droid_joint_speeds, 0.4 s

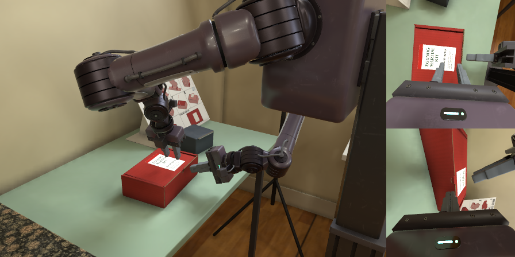R joints 22 28 -106 90 73 -33 -53, 406 -46 73, 91 15 -39, 38 6 92, 0. L joints 68 31 -96 93 -50 -10 63, 462 0 128, 7 -42 -91, -99 -17 0, 30. Torso joints 849. Base. Camera -161 763 632, 53 -75 -39, -81 -58 1

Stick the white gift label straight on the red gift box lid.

[0.09, 0.78, 0.19, 0.97, -0.35, -0.29, -0.10, 0.46, 0.29, 0.39, 0.05, 0.24, -0.21, 0.28, 0.00, 0.18, -0.004, 0.000, 0.000, 0.000]
